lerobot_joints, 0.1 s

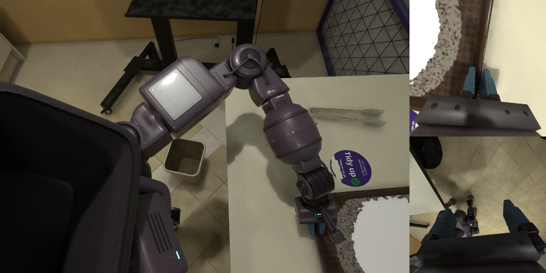R joints 49 108 22 118 111 -102 45, 627 -372 976, 0 0 -100, 0 -100 0, 94. L joints -45 144 85 108 92 -42 158, 732 83 780, 19 -49 -85, -98 -8 -17, 14. Torso joints 10. Camera 467 -10 1537, -6 46 -89, 100 1 -7
{"right_j1.pos": 49.2, "right_j2.pos": 108.5, "right_j3.pos": 22.4, "right_j4.pos": 117.6, "right_j5.pos": 110.8, "right_j6.pos": -102.0, "right_j7.pos": 45.3, "right_grip.pos": 100, "left_j1.pos": -44.8, "left_j2.pos": 143.8, "left_j3.pos": 85.3, "left_j4.pos": 107.9, "left_j5.pos": 92.4, "left_j6.pos": -41.7, "left_j7.pos": 157.7, "left_grip.pos": 15, "t1.pos": 10.3}

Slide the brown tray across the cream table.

{"right_j1.pos": 49.2, "right_j2.pos": 108.5, "right_j3.pos": 22.5, "right_j4.pos": 117.6, "right_j5.pos": 110.8, "right_j6.pos": -102.0, "right_j7.pos": 45.4, "right_grip.pos": 100, "left_j1.pos": -44.5, "left_j2.pos": 141.5, "left_j3.pos": 84.6, "left_j4.pos": 111.3, "left_j5.pos": 92.2, "left_j6.pos": -41.5, "left_j7.pos": 157.7, "left_grip.pos": 0, "t1.pos": 10.3}
